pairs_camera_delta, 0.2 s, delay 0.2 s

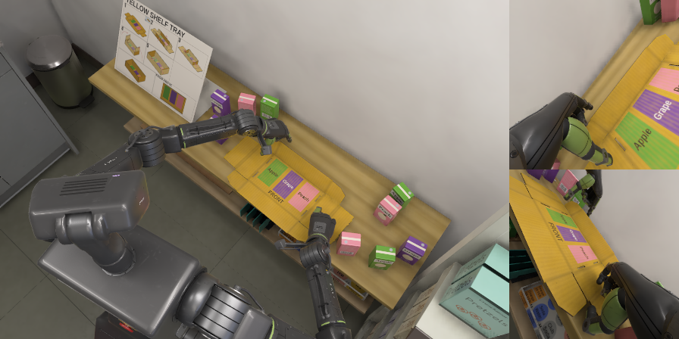R 200 189 1387, 17 29 94, 19 -95 26, 27, tips 15 19 106, 16 77 107, 6 44 74, -10 40 66, -21 39 59. L 74 -80 1476, 1 47 88, -88 42 -21, 63, tips 15 6 125, 15 -100 126, 6 -44 75, -10 -40 66, -21 -39 59. Base. Camera 2116, -1 -47 -88

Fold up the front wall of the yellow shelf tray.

R: position x=+0 y=-10 z=+7 rotation rx=-0.2 ry=-0.5 rz=-0.8 grip=+5 thumb thumb_x=+1 thumb_y=-5 thumb_z=+1 index index_x=+0 index_y=+0 index_z=+0 middle middle_x=+0 middle_y=+0 middle_z=+0 ring ring_x=+0 ring_y=+0 ring_z=+0 little little_x=+0 little_y=+0 little_z=+0 | L: position x=-9 y=+8 z=-4 rotation rx=+0.0 ry=-0.5 rz=-0.8 grip=-1 thumb thumb_x=+0 thumb_y=-1 thumb_z=+0 index index_x=+0 index_y=+0 index_z=+0 middle middle_x=+0 middle_y=+0 middle_z=+0 ring ring_x=+0 ring_y=+0 ring_z=+0 little little_x=+0 little_y=+0 little_z=+0 | base forward=+0 left=+0 turn_left=+0.0
